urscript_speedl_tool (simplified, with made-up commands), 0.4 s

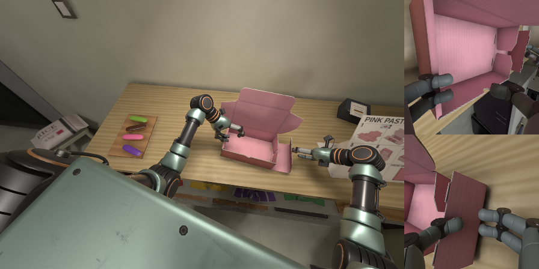R 437 631 335, -40 76 51, 88 48 -3, 18, tips 0 -19 129, 12 17 130, -12 17 130. L 148 593 389, 64 74 -19, 71 -67 -23, 47, tips 0 33 129, 12 -32 131, -12 -31 130. Base. Camera 697, 0 82 57, 100 0 0

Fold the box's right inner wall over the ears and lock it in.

right: speedl(in_tool([0.025, -0.109, 0.033, 0.13, 0.05, -0.04]), a=5)
right: rq_move(188)
right: set_thumb([0.000, -0.016, 0.000])
right: set_index([0.000, 0.008, 0.000])
right: set_middle([0.000, 0.011, 0.000])
left: speedl(in_tool([0.000, -0.001, -0.001, 0.00, 0.00, 0.00]), a=5)
left: rq_move(132)
left: set_thumb([0.000, 0.000, 0.000])
left: set_index([0.000, 0.000, 0.000])
left: set_middle([0.000, -0.003, 0.003])
set_base([0.000, 0.000, 0.000])
